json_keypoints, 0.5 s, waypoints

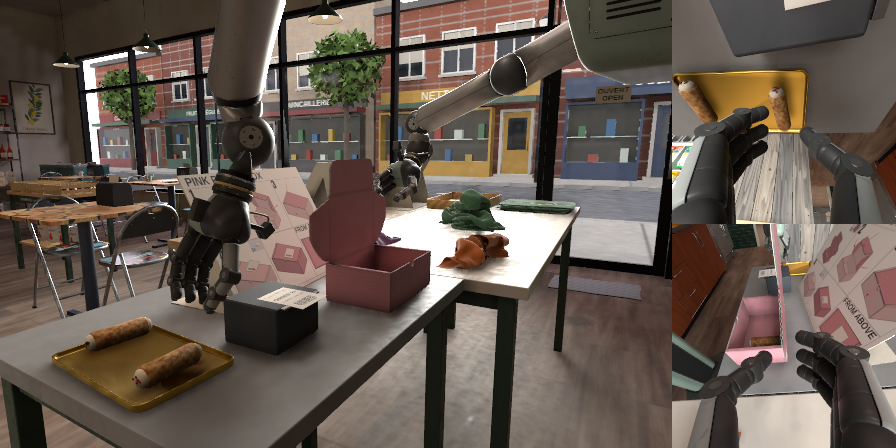R 611 -103 990, -20 84 -50, 97 22 -1, 27, tips 0 -23 145, 23 22 146, 0 22 146, -23 22 146. L 465 512 909, 4 36 -93, -100 -2 -5, 35, tips 0 27 145, 23 -26 147, 0 -26 147, -23 -26 146. Base. Camera -103 805 1115, 70 -70 -17, -71 -71 -1
{"right": {"points": [635.3, -204.6, 1049.6, 588.6, -108.4, 990.3, 634.3, -98.0, 989.8], "thumb": [0.0, -22.8, 144.6], "index": [23.0, 21.7, 146.2], "middle": [0.0, 21.7, 146.2], "ring": [-23.0, 21.7, 146.2]}, "left": {"points": [460.3, 468.9, 1020.9, 437.0, 511.9, 907.9, 492.3, 513.0, 910.4], "thumb": [0.0, 27.4, 144.8], "index": [23.0, -25.8, 146.7], "middle": [0.0, -25.7, 146.9], "ring": [-23.0, -25.9, 146.2]}, "base": [0.0, 0.0, 0.000]}

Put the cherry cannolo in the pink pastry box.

{"right": {"points": [635.2, -205.6, 1049.5, 588.3, -109.4, 990.2, 634.4, -98.8, 989.8], "thumb": [0.0, -23.3, 144.7], "index": [23.0, 22.1, 146.3], "middle": [0.0, 22.1, 146.3], "ring": [-23.0, 22.1, 146.3]}, "left": {"points": [478.9, 512.1, 994.0, 442.8, 546.0, 881.1, 497.7, 558.1, 881.2], "thumb": [0.0, 28.0, 144.8], "index": [23.0, -25.9, 146.7], "middle": [0.0, -26.5, 146.2], "ring": [-23.0, -26.0, 146.1]}, "base": [-0.3, -0.3, 0.000]}
